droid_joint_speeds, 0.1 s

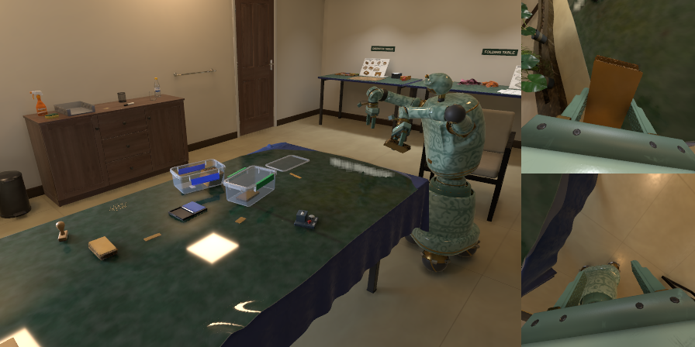R joints 123 40 -86 106 -119 123 20, 520 -170 183, 0 0 -100, 7 -100 0, 80. L joints 147 51 -119 126 124 -133 118, 523 342 200, 35 60 -72, 18 -80 -57, 64. Torso joints 149. Base. Camera 1252 2189 800, 0 -93 -38, -100 0 -1

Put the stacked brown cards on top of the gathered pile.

[-0.01, 0.00, 0.00, -0.01, 0.00, 0.00, -0.01, 0.27, -0.01, -0.01, 0.00, -0.01, 0.00, 0.00, 0.00, 0.48, 0.000, 0.022, -0.075, 0.09]
